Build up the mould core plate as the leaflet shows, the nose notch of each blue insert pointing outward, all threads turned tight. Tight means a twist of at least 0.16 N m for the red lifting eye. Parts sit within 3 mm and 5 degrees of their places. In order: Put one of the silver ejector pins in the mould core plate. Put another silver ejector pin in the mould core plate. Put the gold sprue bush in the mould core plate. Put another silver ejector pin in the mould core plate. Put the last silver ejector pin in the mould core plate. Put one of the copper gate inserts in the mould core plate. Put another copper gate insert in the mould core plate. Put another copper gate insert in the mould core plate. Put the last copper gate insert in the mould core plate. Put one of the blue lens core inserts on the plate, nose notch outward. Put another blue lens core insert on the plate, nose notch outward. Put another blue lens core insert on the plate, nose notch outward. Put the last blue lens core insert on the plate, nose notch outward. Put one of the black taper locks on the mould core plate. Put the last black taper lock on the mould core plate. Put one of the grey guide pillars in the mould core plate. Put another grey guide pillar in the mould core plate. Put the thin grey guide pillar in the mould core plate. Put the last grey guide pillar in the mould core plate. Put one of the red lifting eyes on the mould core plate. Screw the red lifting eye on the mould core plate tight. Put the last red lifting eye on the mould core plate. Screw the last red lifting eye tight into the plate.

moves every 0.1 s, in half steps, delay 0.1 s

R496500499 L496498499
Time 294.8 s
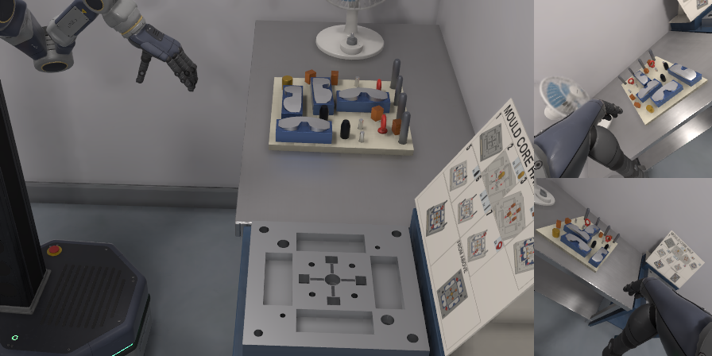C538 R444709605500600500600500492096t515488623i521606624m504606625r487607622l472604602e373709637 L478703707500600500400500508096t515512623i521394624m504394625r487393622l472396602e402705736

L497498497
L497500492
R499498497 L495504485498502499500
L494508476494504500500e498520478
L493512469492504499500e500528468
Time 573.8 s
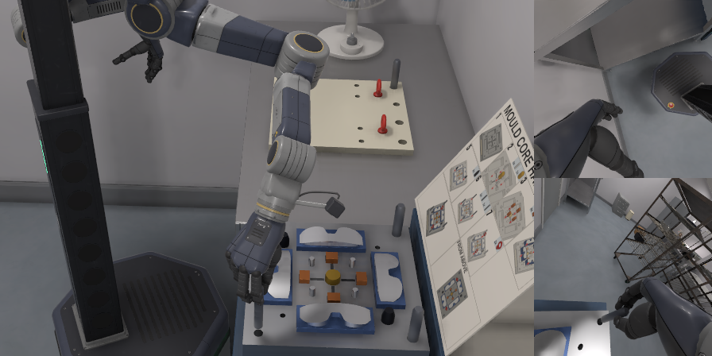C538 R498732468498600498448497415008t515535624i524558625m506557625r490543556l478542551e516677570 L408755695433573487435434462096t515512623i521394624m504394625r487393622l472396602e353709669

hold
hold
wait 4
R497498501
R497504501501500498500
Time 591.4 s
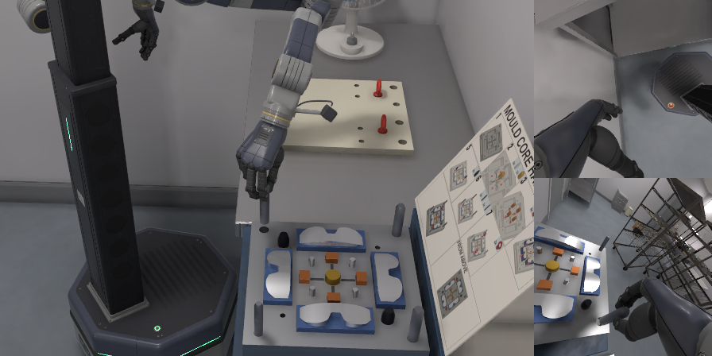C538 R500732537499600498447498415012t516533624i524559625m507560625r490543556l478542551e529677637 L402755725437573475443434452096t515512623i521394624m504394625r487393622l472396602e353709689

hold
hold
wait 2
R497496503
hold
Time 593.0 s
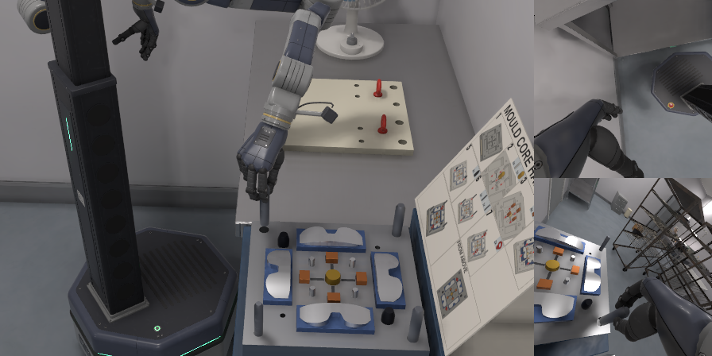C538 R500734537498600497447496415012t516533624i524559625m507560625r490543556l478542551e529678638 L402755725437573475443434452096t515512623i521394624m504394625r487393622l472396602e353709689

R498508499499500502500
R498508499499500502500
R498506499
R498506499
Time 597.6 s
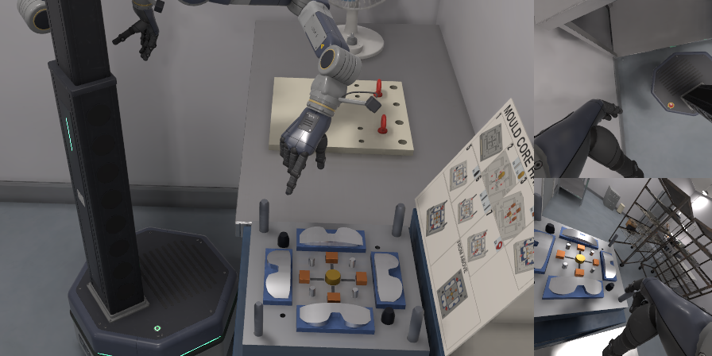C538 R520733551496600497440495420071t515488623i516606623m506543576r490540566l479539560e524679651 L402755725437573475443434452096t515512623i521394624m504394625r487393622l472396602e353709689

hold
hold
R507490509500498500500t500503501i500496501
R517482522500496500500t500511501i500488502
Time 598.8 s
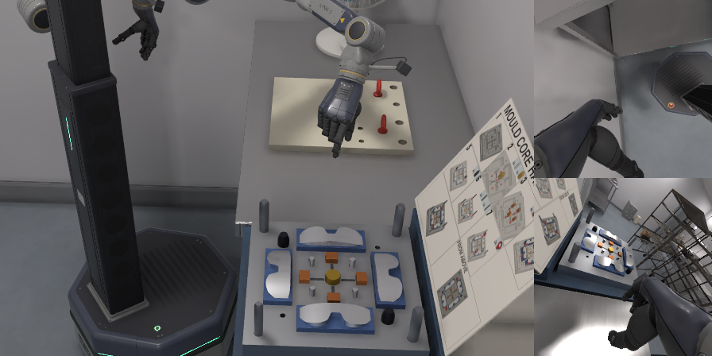C538 R543732580497600498458497410038t515510624i515583626m506544574r490540566l479539560e512677670 L402755725437573475443434452096t515512623i521394624m504394625r487393622l472396602e353709689

R554514591503484499500t500502500i500497500m501500500r500501500l501500500e468500532
R554514591503482499500t500498500i500503500e470500527
R553514593503482499500m500500501r500500501l500500501e471500523
R549516593503482499500e475500520
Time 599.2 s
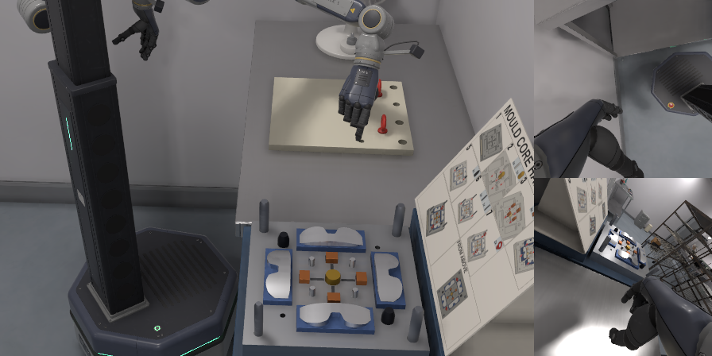C538 R556736601498600498470498405034t515513624i515580625m507543574r490541566l479539559e505677677 L402755725437573475443434452096t515512623i521394624m504394625r487393622l472396602e353709689

R547516592501482498500e481500516
R546518594503482499500
R544522595503482499500
R539526591503484499500
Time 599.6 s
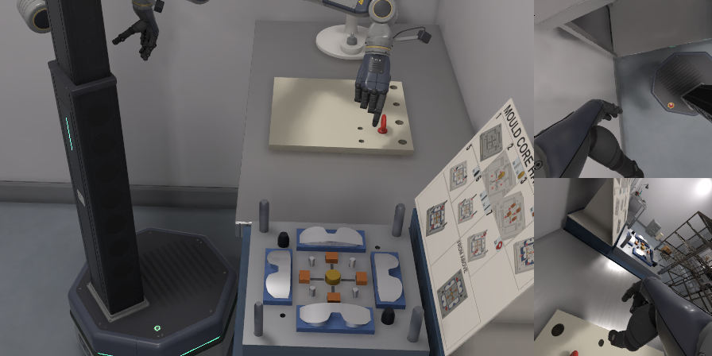C538 R567740623499600499484499401037t515511624i515582625m506543574r490541566l478539560e500678681 L402755725437573475443434452096t515512623i521394624m504394625r487393622l472396602e353709689

R533532578503486499500e498504499
R525536562501488498500
R515536538501492498500
R505532519503496499500
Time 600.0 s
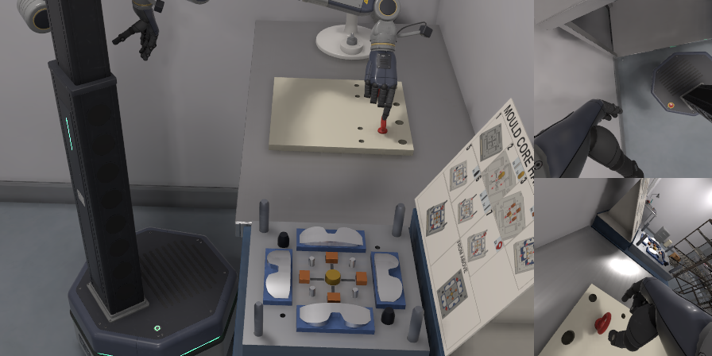C538 R573747639499600499494499400037t515511624i515582625m506543574r490541566l478539560e499680681 L402755725437573475443434452096t515512623i521394624m504394625r487393622l472396602e353709689

R501518507
hold
hold
hold
hold
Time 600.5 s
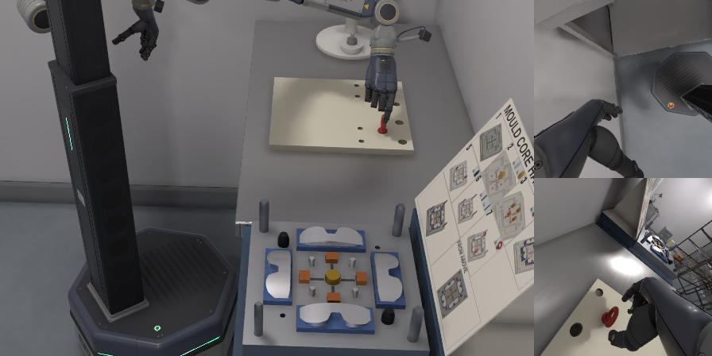C538 R574751641500600500495500400037t515511624i515582625m506543574r490541566l478539560e499682680 L402755725437573475443434452096t515512623i521394624m504394625r487393622l472396602e352709689

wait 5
R499500497
hold
R499498497
hold
hold
R501506498500502500500
R503514499498502499500
R503522499
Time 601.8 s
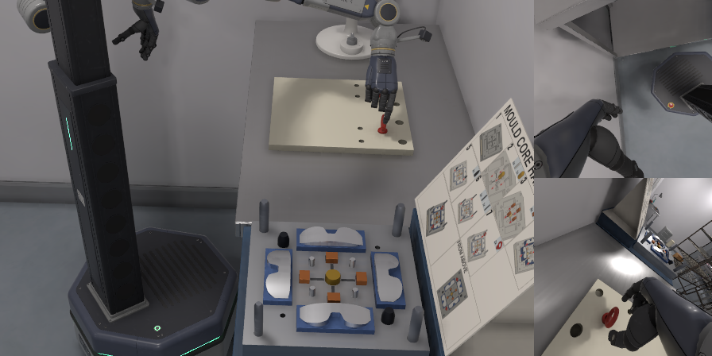C538 R574751640500600500494500400037t515511624i515582625m506543574r490541566l478539560e500682679 L402755725437573475443434452096t515512623i521394624m504394625r487393622l472396602e353709689

R499528497
R499526497
R498518499
R498508499
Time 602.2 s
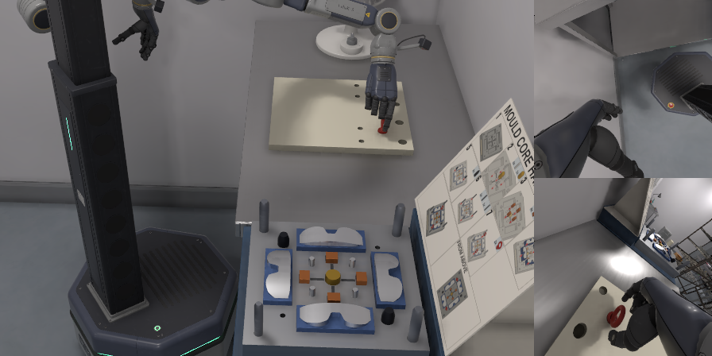C538 R575757640500600499494499400037t515511624i515582625m506543574r490541566l478539560e500685677 L402755725437573475443434452096t515512623i521394624m504394625r487393622l472396602e353709689

R498502499
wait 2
Rt500506500i500495500
hold
Rt500506500i500495500
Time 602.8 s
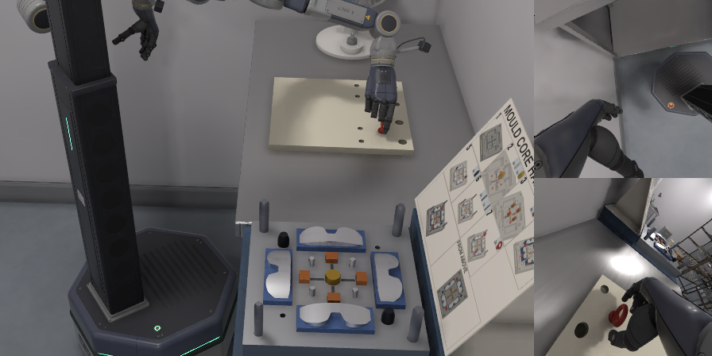C538 R575758640500600499494499400036t515512624i515581625m506543574r490541566l478539560e500686677 L402755725437573475443434452096t515512623i521394624m504394625r487393622l472396602e353709689

Rt500504500i500495500
Rt500504500i500495500
Rt500499500i500495500
Rt500502500i500497500
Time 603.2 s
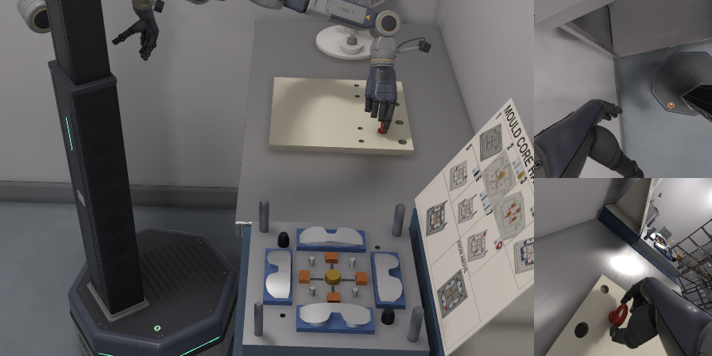C538 R575758640500600499494499400027t515517625i515574626m506543574r490541566l478539560e500686677 L402755725437573475443434452096t515512623i521394624m504394625r487393622l472396602e353709689

Rt501510498i501490498m500500498r500500498l501500498
Rt501519496i501484496m500500497r500500497
Rt502521495i502481495m500500497l501500497
R498494499t501521495i502480495m500500497r500500497
R498488499m500500497r500500497l500500498e502488505
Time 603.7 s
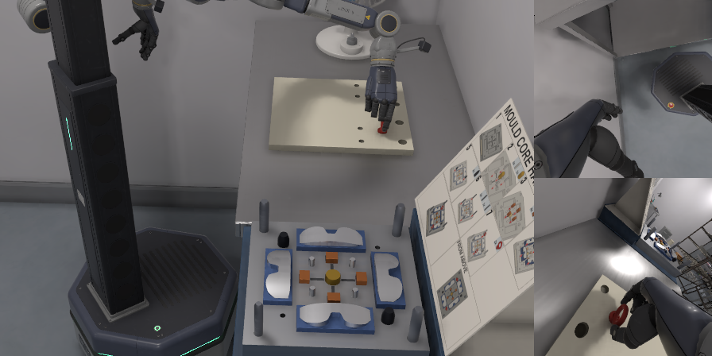C538 R575758640500600499494499400024t515519624i515573625m506544571r490540563l479539557e500686677 L402755725437573475443434452096t515512623i521394624m504394625r487393622l472396602e353709689

R498482499m500500497l500500498
R496476499m500500497r500500497l500500498
R498470495t501514498i502486497m500500497l500501498
R497468490t501516497i502484496m500500497r500501497l500501498
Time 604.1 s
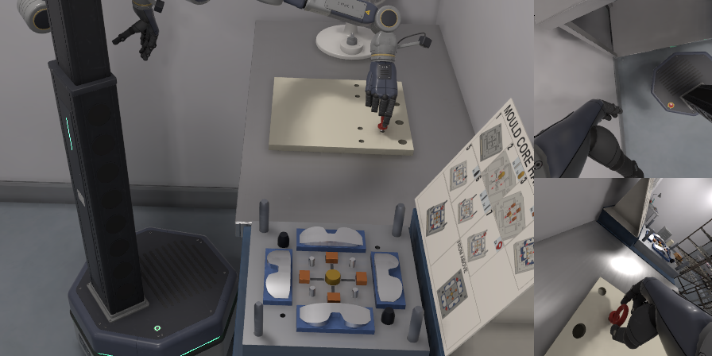C538 R575754640500600500494500400024t515519624i515573625m506544567r490540560l479540555e500684678 L402755725437573475443434452096t515512623i521394624m504394625r487393622l472396602e353709689

R495466474500494500500t501519496i502482496m500500497l500501498
R492464451500486500500t501521495i502480495r500501498l500501498
R488464428500482500500m500501498r499501498e491488511
R484466412500478500500l500501499e496484509
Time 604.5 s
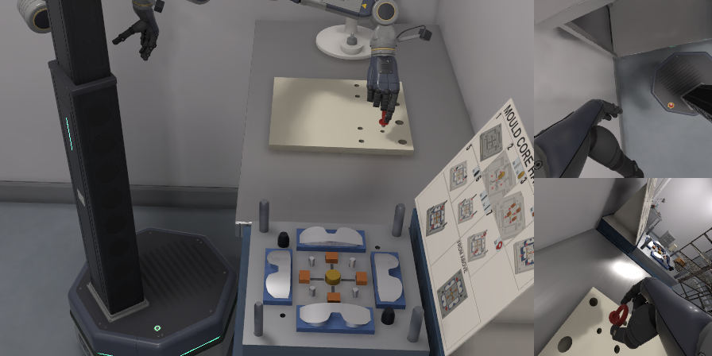C538 R574747632500600500501500400024t515519624i515572625m506544564r490541557l478541552e498682681 L402755725437573475443434452096t515512623i521394624m504394625r487393622l472396602e353709689

R482468400500474500500m500501499r499501499
R483470396500472500500
R483472396500472500500
R482476396500472500500e535474482
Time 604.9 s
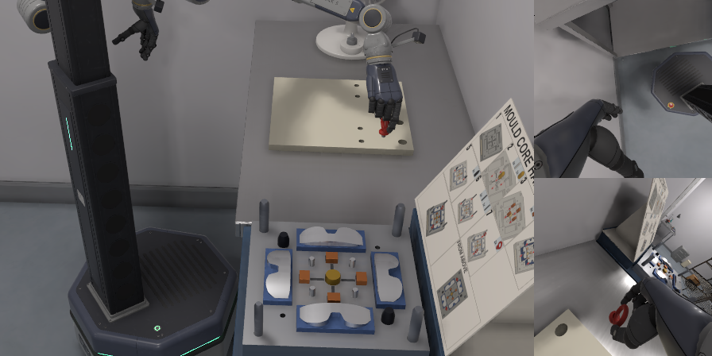C538 R571740611500600500521500402025t515519624i515572625m506545563r490542556l478542551e500678681 L402755725437573475443434452096t515512623i521394624m504394625r487393622l472396602e353709689

R482478396498472499500e545466475
R482478394498472499500e554466463
R482478394500472500500e561464449
R482478396500472500500e561470438
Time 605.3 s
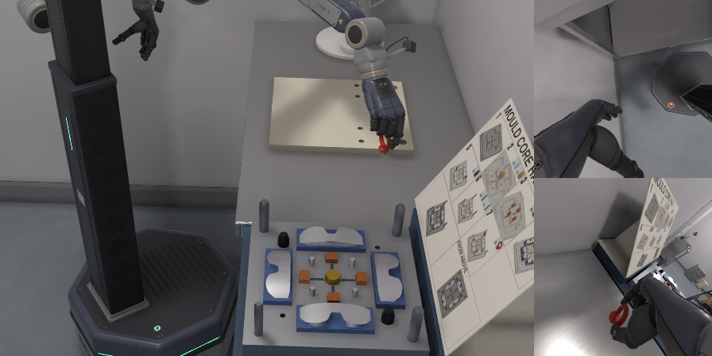C538 R567735587500600500541500409025t515519624i515572625m506545563r490542556l478542551e510671675 L402755725437573475443434452096t515512623i521394624m504394625r487393622l472396602e353709689

R482478396498472499500e560478427
R482478396498470499500
R482478396500470500500
R482478396500472500500
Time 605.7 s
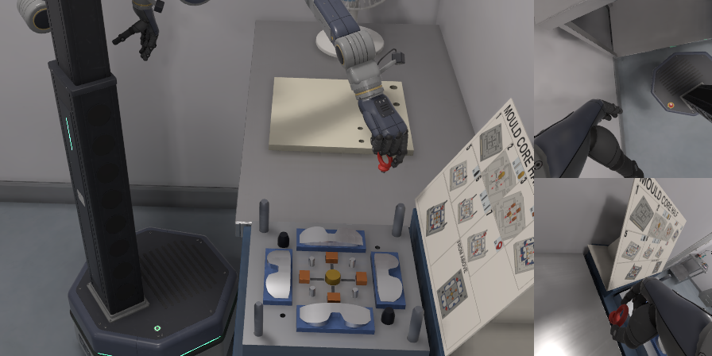C538 R564731564500600500559500420025t515519624i515572625m506545563r490542556l478542551e524666659 L402755725437573475443434452096t515512623i521394624m504394625r487393622l472396602e353709689

R482480396498472499500
R482484396498470499500e527500384
R481502402501472498500e517500382
R482526411501476498500e504516389
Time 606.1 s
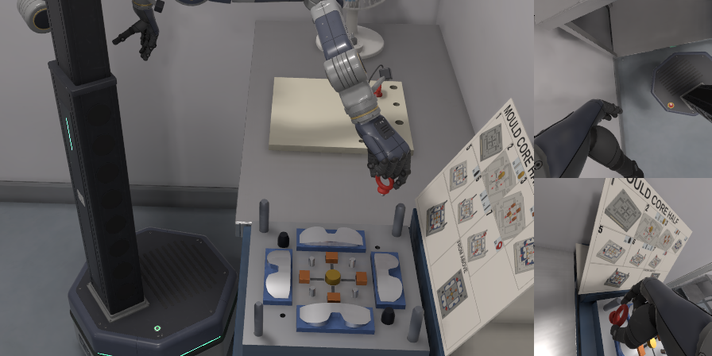C538 R561727540500600500575500434025t515519624i515572625m506545563r490542556l478542551e532667634 L402755725437573475443434452096t515512623i521394624m504394625r487393622l472396602e353709689

R485548429500480500500e493528409
R490560451498486499500e488532433
R493558469498492499500
R494544483498496499500
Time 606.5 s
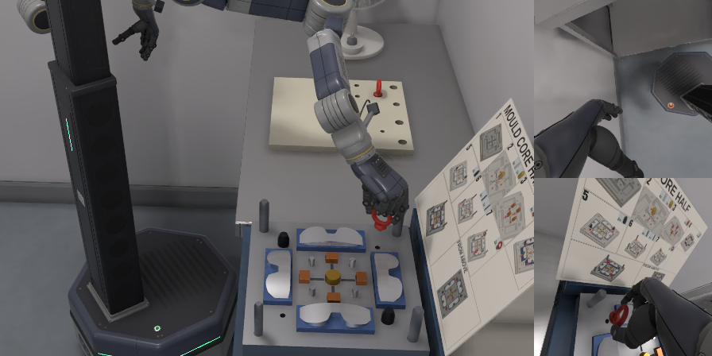C538 R558739525500600501584500445025t515519624i515572625m506545563r490542556l478542551e531672613 L402755725437573475443434452096t515512623i521394624m504394625r487393622l472396602e353709689

R496526494
hold
R497500501
hold
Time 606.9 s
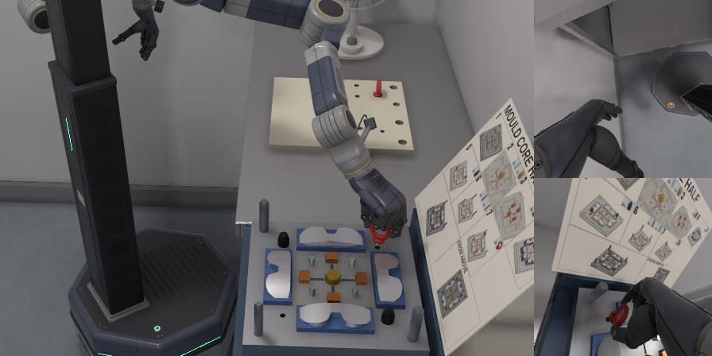C538 R558744524500600500584500446025t515519624i515572625m506545563r490542556l478542551e530676609 L402755725437573475443434452096t515512623i521394624m504394625r487393622l472396602e353709689

hold
hold
hold
R497496503
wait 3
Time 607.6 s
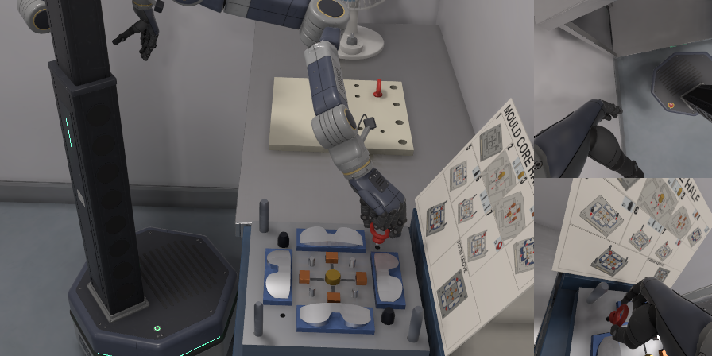C538 R558744524500600500584500446025t515519624i515572625m506545563r490542556l478542551e530676610 L402755725437573475443434452096t515512623i521394624m504394625r487393622l472396602e353709689

R497498501
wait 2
R497500501
R499502502502498501500
R499504504
R499506504502500501500
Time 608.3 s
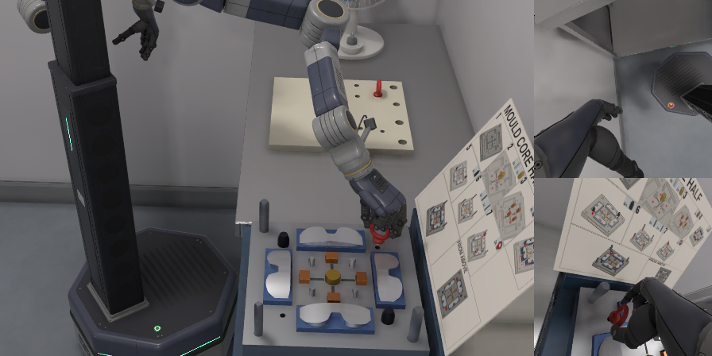C538 R558745524500600501585501447025t515519624i515572625m506545563r490542556l478542551e530677609 L402755725437573475443434452096t515512623i521394624m504394625r487393622l472396602e353709689

R499506502
R497504501
R497504501
R497504501t500521496i503480495r500501499
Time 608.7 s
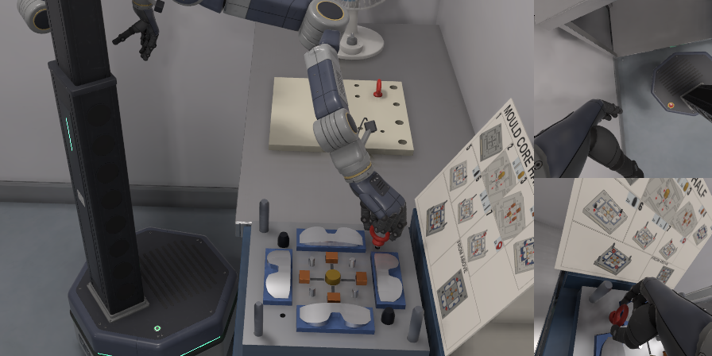C538 R558747525499600501585501447025t515519624i515572625m506545563r490542556l478542551e529677609 L402755725437573475443434452096t515512623i521394624m504394625r487393622l472396602e353709689

R497502501
R497504501
R497506501
R498506499
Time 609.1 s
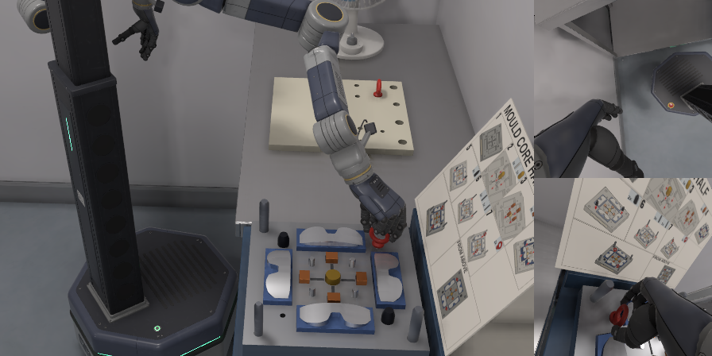C538 R558748525499600501585501447024t513519624i515572625m506545563r490543556l478542551e529678609 L402755725437573475443434452096t515512623i521394624m504394625r487393622l472396602e353709689

hold
R497500501
Rt503521495
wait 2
Rt502511498i501490498
Rt499500500i500499500
Rt500498500i500501500
Rt500497500i500503500
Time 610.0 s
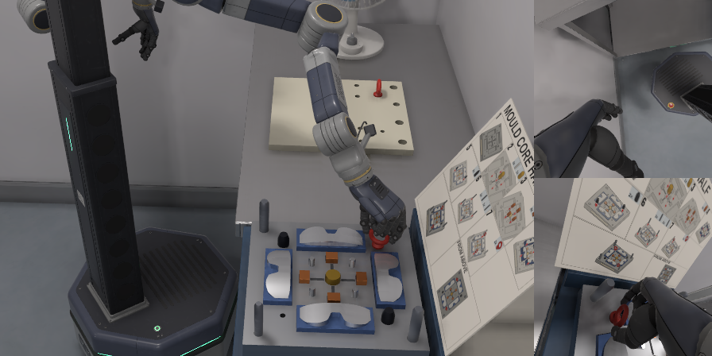C538 R558749525500600501585501447026t513518624i515573625m506545563r490543556l478542551e529679609 L402755725437573475443434452096t515512623i521394624m504394625r487393622l472396602e353709689

R497500501t500497500i500504500
Rt501496500i500505500m500499503r500499502l500499501
Rt501498500m500499507r501497503l501498505
Rt502499500m500498507r500498506l500499503
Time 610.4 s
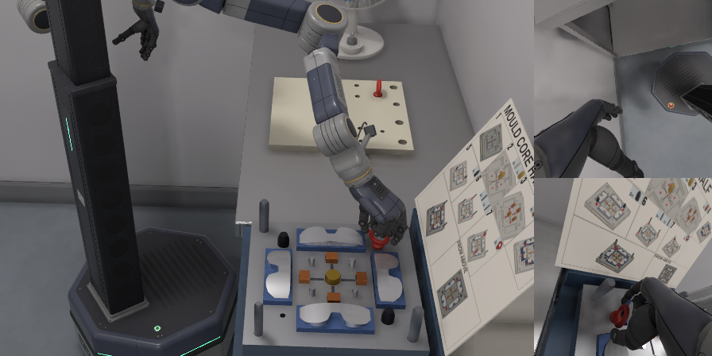C538 R558749525499600501585501447032t513514624i515578625m506544564r490542557l478541552e529679609 L402755725437573475443434452096t515512623i521394624m504394625r487393622l472396602e353709689

R500496504497504497500m500500506r500499504l501498504
R505494509494514493500m500500505l501498503
R513494510491520490500r500500502e507496537
R523494507489522489500r500500502l500500502e506498535
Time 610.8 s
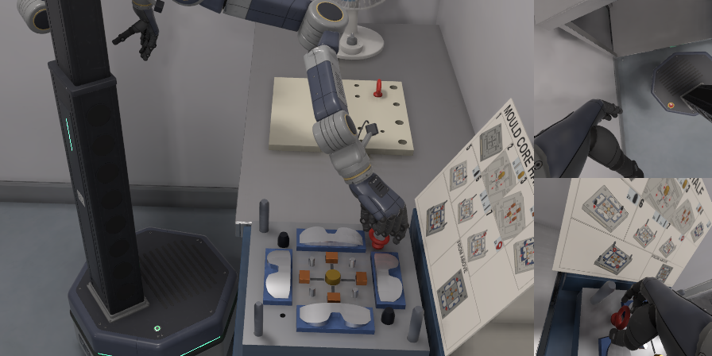C538 R559748526503600498581497441033t515514624i515579625m506543573r490540561l479539557e529679612 L402755725437573475443434452096t515512623i521394624m504394625r487393622l472396602e353709689

R527494498489520489500t500501500m500500501r500500502e502500527
R526496483489520489500r500500502l500500501e501502509
R523498470493522491500r500500502l500500502e500498494
R517498464497522497500r500500502e502488479
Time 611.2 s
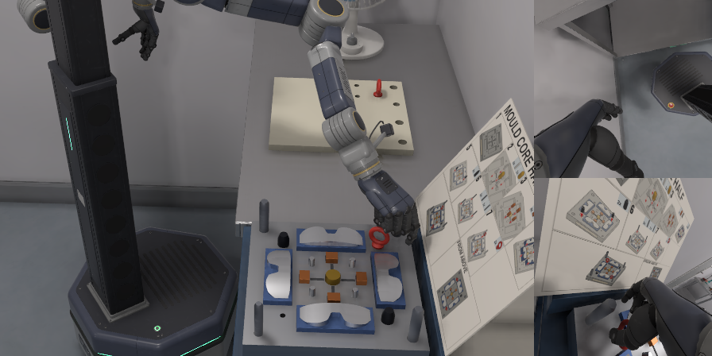C538 R566748523510599490569486429032t515514624i515579625m506543574r490540564l478539558e530679617 L402755725437573475443434452096t515512623i521394624m504394625r487393622l472396602e353709689

R509496461498522499500e502482473
R493496458498522499500r500500501e500486472
R474496464498522499500e500492478
R459498473500522500500e500494489
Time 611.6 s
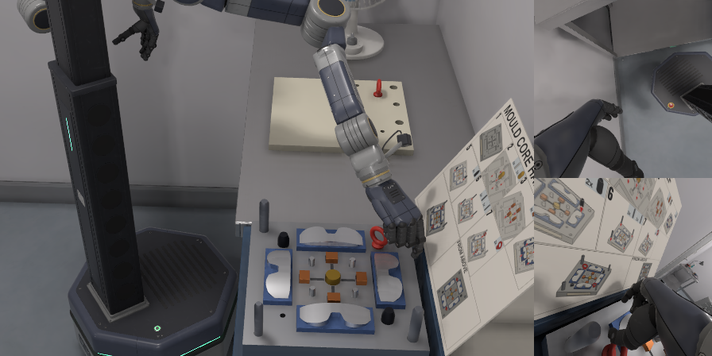C538 R567748514509599487556484419033t517514625i515579625m506543574r490540566l478539560e530676612 L402755725437573475443434452096t515512623i521394624m504394625r487393622l472396602e353709689

R450500486500522500500e502496501
R444500501499522502500t494499500
R449500520499520502500t492495500
R469500539500518500500t494492500
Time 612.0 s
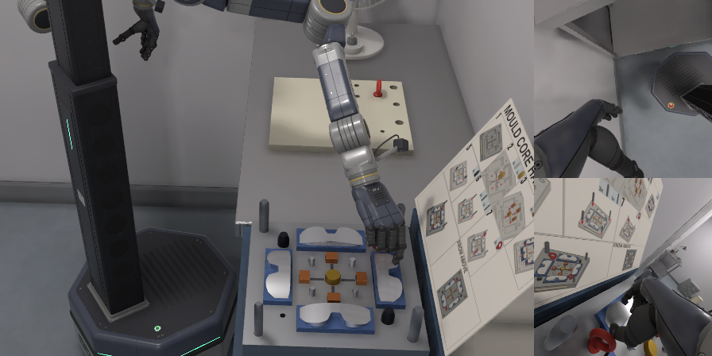C538 R558748512506599486541484410027t516520624i515579625m506543574r490540566l478539560e531674613 L403755725437573475443434452096t515512623i521394624m504394625r487393622l472396602e353709689

R491500544500520500500t497493500
R511502541502522501500t500494500
R527502530502522501500t502494500
R536500512500520500500e496524516
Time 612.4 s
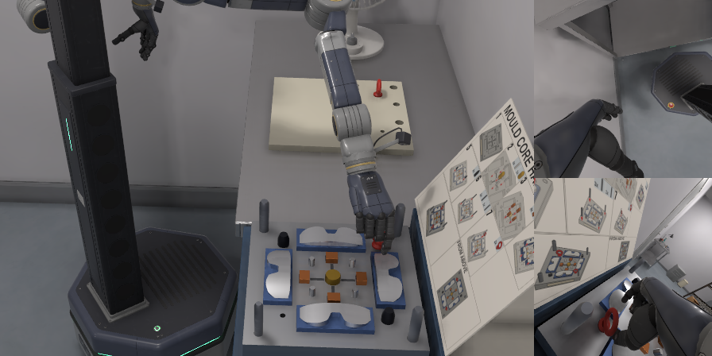C538 R557748520504599485526485405032t510514624i515579625m506543574r490540566l478539560e532670620 L402755725437573475443434452096t515512623i521394624m504394625r487393622l472396602e353709689

R532500496500522500500t505497500e490546504
R525500480500522500500t506499500
R513500468500522500500t507502500
R496500462500524500500t507504501
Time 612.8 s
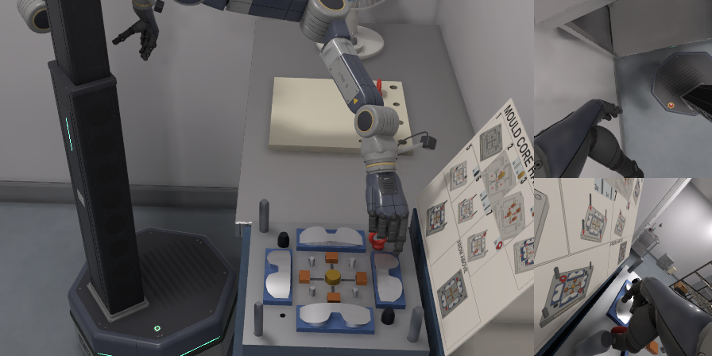C538 R563748517502599485511485402039t512508624i515579625m506543574r490540566l478539560e531677621 L402755725437573475443434452096t515512623i521394624m504394625r487393622l472396602e353709689

R476500464500524500500t505506501
R459500473500522500500t502508500
R451498487500520500500t499508500
R451496504500516500500t497507500e501502513
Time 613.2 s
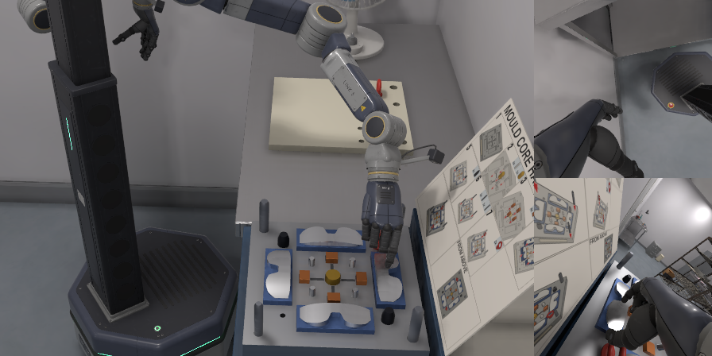C538 R558748511499599485493485401035t521512624i515579625m506543574r490540566l478539560e528682614 L402755725437573475443434452096t515512623i521394624m504394625r487393622l472396602e353709689

R455498521499512502500t493504500e503498529
R468500537t490500500
R490502546t491495500
R512502546t495494500
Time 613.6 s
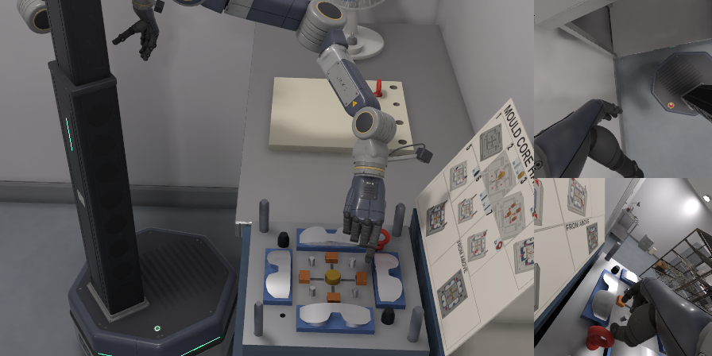C538 R551748515498599484485484402025t515521624i515579625m506543574r490540566l478539560e529682619 L402755725437573475443434452096t515512623i521394624m504394625r487393622l472396602e353709689

R529502535t498493500
R540502518t501493500
R541502499t503493500
R536502484
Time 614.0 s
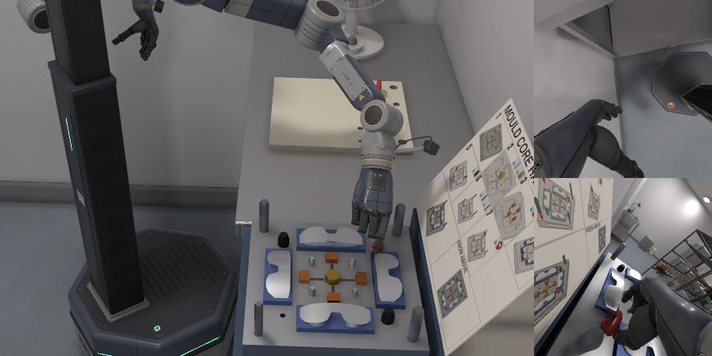C538 R557748520497599484486484402031t510515624i515579625m506543574r490540566l478539560e528684624 L402755725437573475443434452096t515512623i521394624m504394625r487393622l472396602e353709689

R525500482t506496500
R513498490t507498501
Rt508501501
Rt505504501
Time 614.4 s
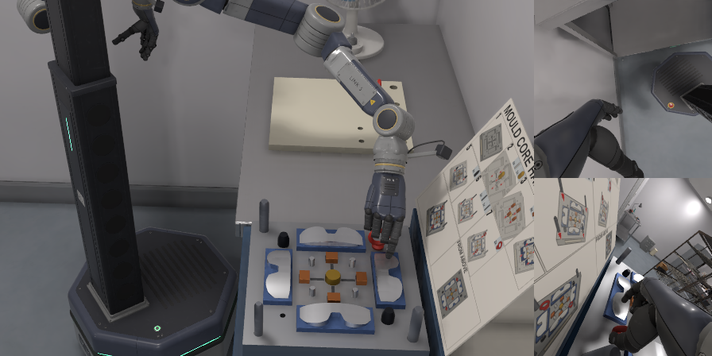C538 R562749517497599485486485402038t514509624i515579625m506543574r490540566l478539560e528684618 L402755725437573475443434452096t515512623i521394624m504394625r487393622l472396602e353709689

Rt503505500
Rt501505500
Rt500505500
Rt499505500
R494496498t499506500
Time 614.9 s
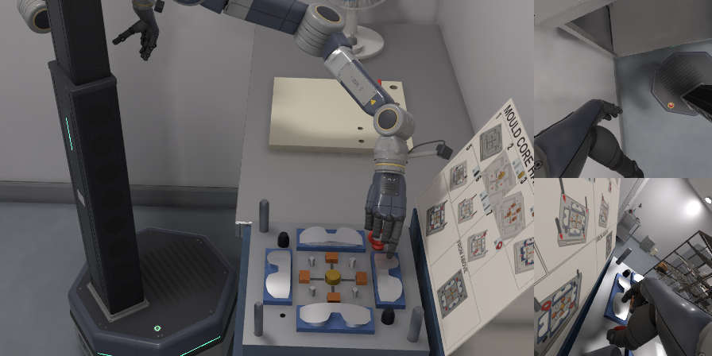C538 R562749518497599485486484402035t518511625i515579625m506543574r490540566l478539560e528684618 L402755725437573475443434452096t515512623i521394624m504394625r487393622l472396602e353709689

Rt498506499
Rt497506499
hold
Rt496505499
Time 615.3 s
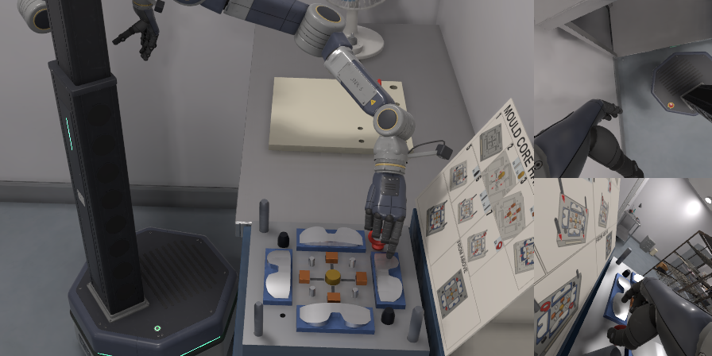C538 R562748517498599485486485402033t518513624i515579625m506543574r490540566l478539560e528684618 L402755725437573475443434452096t515512623i521394624m504394625r487393622l472396602e353709689

Rt496505500
Rt495505500
R495498496
R492498482t495504499e501492481
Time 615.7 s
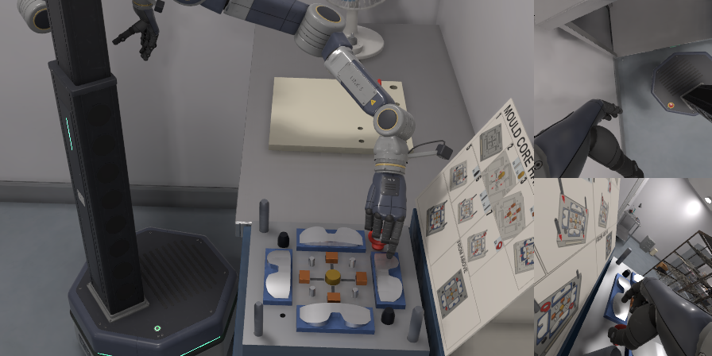C538 R562748517498599485486484402032t517515625i515579625m506543574r490540566l478539560e528684618 L402755725437573475443434452096t515512623i521394624m504394625r487393622l472396602e353709689

R486498466t495504499
R474498464
R463498474
R457498494t497502500
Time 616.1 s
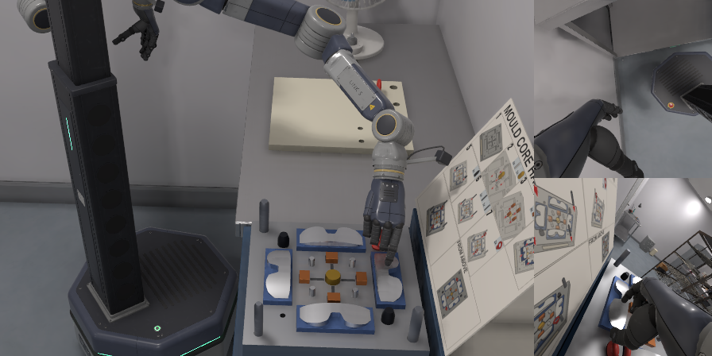C538 R560748512497599485486484402030t514516624i515579625m506543574r490540566l478539560e528683613 L402755725437573475443434452096t515512623i521394624m504394625r487393622l472396602e353709689

R457500511t497500500
R465502527t497497500
R477502540t498495500e506494543
R497502544t499494500
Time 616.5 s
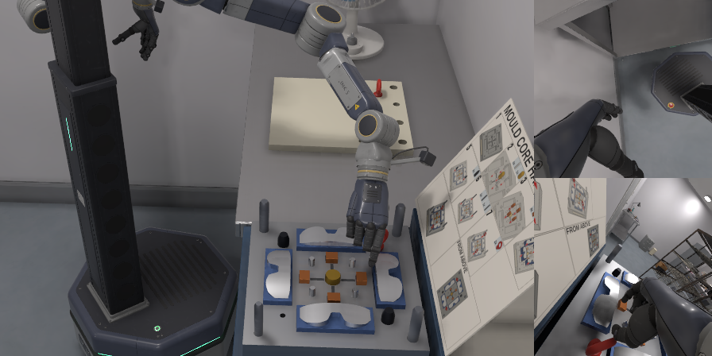C538 R552748512498599485486484402026t513521624i515579625m506543574r490540566l478539560e528683617 L402755725437573475443434452096t515512623i521394624m504394625r487393622l472396602e353709689

R517500539t501493500
R531500525
R537500510500500500500t503498500
R535500493t503500500
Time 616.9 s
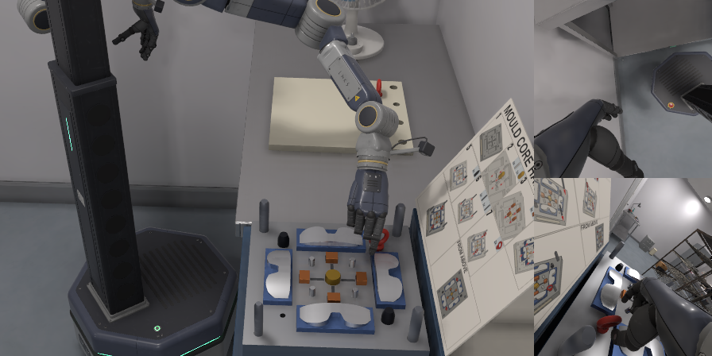C538 R555748520498599484486484402033t512514624i515579625m506543574r490540566l478539560e528683624 L402755725437573475443434452096t515512623i521394624m504394625r487393622l472396602e353709689

R529500477
R513498467
R502498462t503503501
R484498464t503505501e499492470
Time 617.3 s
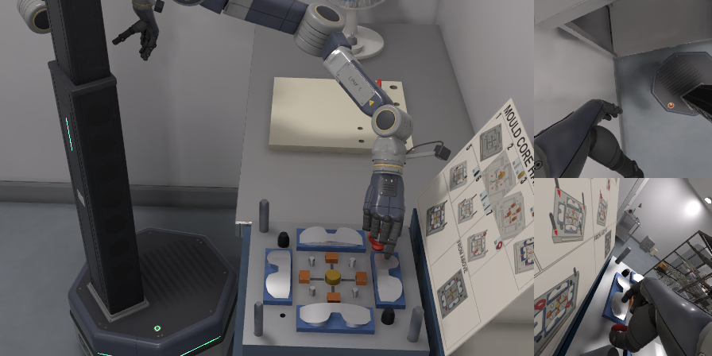C538 R561749516497599485486484402036t513511624i515579625m506543574r490540566l478539560e528684617 L402755725437573475443434452096t515512623i521394624m504394625r487393622l472396602e353709689

R469498470t502506501e502490484
R456498487t500506500
R453498505t499505500
R458500524t496503499
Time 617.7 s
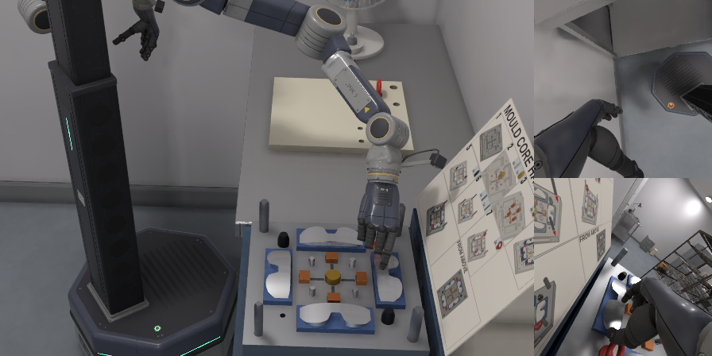C538 R557749510498599485486484402032t520515625i515579625m506543574r490540566l478539560e528683614 L403755725437573475443434452096t515512623i521394624m504394625r487393622l472396602e353709689

R472500538t494499500
R493502545t495496500
R513502542t496494500
R530502532t499493500
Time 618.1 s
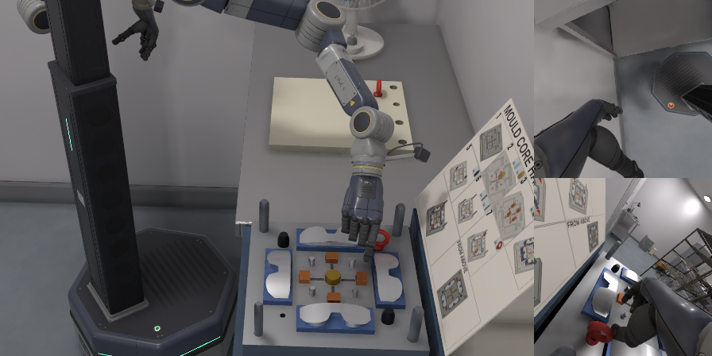C538 R551748516498599484486484402026t514521624i515579625m506543574r490540566l478539560e529683622 L402755725437573475443434452096t515512623i521394624m504394625r487393622l472396602e353709689

R538502518t501493500e499500502
R537500504t503494500
R530500495t504495500
R519500490t505497500
